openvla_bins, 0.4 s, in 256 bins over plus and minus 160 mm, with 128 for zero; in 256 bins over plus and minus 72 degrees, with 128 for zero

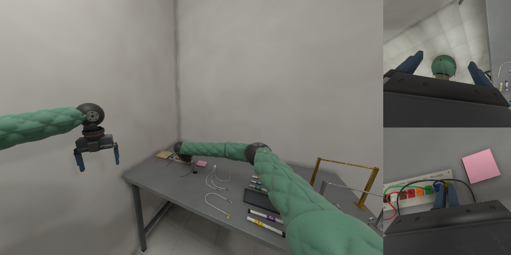R -22 273 1060, 30 61 74, 89 11 -45, 8. L -377 154 529, -1 96 27, 90 -11 41, 110. Camera 586, 0 -96 -27

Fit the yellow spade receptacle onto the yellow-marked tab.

128 133 129 128 128 128 0 128 128 128 128 128 128 255
